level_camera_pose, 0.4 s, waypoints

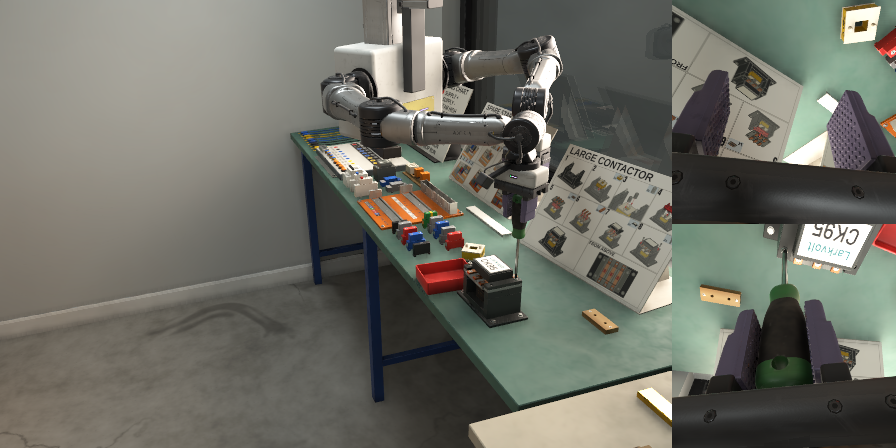R 350 508 1157, -1 100 1, -63 -1 78, 31. L 421 505 1369, -4 100 -4, -72 0 69, 75. Base. Camera 763, -3 40 92, 100 7 0
R587627539499600501437499578031 L605626592496600496428500569075 B500500500

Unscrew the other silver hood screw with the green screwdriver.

R589627539500600500400500491000
